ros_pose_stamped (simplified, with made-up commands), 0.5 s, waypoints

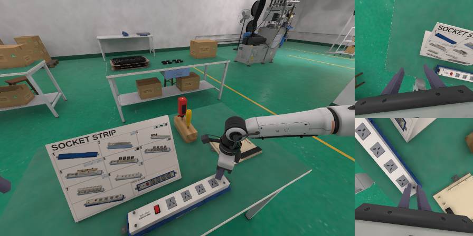R 397 -264 862, 0 0 -100, 81 -58 0, 19. L 350 340 1108, 0 0 -100, 51 -86 0, 67. Base. Camera 154 -21 1391, 77 -19 -61, -24 -97 0
right_pose: {position: {x: 0.3974, y: -0.2642, z: 0.8616}, orientation: {x: -0.889, y: -0.457, z: 0.001, w: 0.001}}
right_gripper: {position: 0.0188}
left_pose: {position: {x: 0.3499, y: 0.3404, z: 1.1083}, orientation: {x: -0.965, y: -0.262, z: -0.001, w: 0.000}}
left_gripper: {position: 0.0675}
base: {forward: 0.0000, left: 0.0000, turn_left: 0.000}

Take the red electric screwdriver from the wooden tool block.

right_pose: {position: {x: 0.4042, y: -0.2679, z: 0.8856}, orientation: {x: -0.878, y: -0.478, z: -0.004, w: -0.004}}
